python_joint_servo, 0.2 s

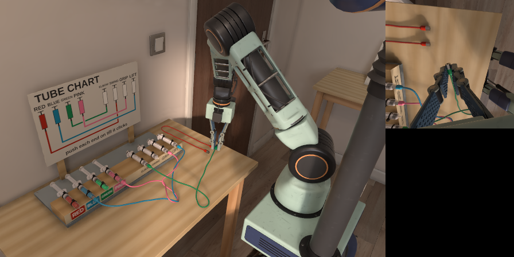R joints -22 39 -55 119 47 46 7, 413 -159 99, 0 1 -100, -94 -35 -1, 10. Torso joints 364. Base. Camera -118 660 781, 53 -66 -53, -76 -64 4
arm.servo_j([-0.382, 0.683, -0.966, 2.085, 0.817, 0.811, 0.118])
arm.gripper.move(0.010)
torso.move(0.364)
base.move(0.000, 0.000, 0.000)

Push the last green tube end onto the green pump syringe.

arm.servo_j([-0.542, 0.639, -0.982, 2.100, 0.761, 0.823, 0.136])
arm.gripper.move(0.000)
